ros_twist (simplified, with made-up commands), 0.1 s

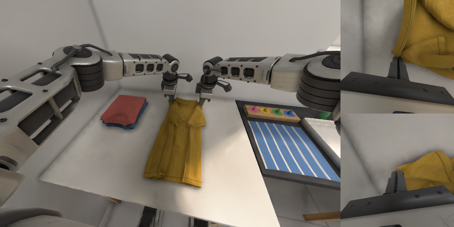R 610 -70 58, 20 2 -98, -98 2 -20, 4. L 612 88 57, 20 -2 -98, -98 2 -20, 3. Base. Camera 121 14 438, 70 12 -70, 17 -99 0

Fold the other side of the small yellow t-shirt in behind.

right_twist: {linear: {x: 0.031, y: 0.004, z: -0.062}, angular: {x: 0.00, y: 0.00, z: 0.00}}
right_gripper: {position: 0.006}
left_twist: {linear: {x: 0.031, y: -0.007, z: -0.053}, angular: {x: 0.00, y: 0.00, z: 0.00}}
left_gripper: {position: 0.000}
cmd_vel: {linear: {x: 0.000, y: 0.000}, angular: {z: 0.00}}
